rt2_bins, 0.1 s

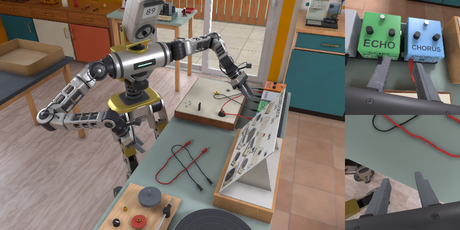R 354 -162 78, 18 52 -84, 95 -32 0, 41. L 375 462 160, 60 32 -73, 47 -88 -1, 40. Base. Camera 1273 -551 948, -70 42 -58, 52 85 -1

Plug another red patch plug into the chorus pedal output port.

0 128 128 128 128 128 128 161 128 128 128 128 128 128 163 128 128 129
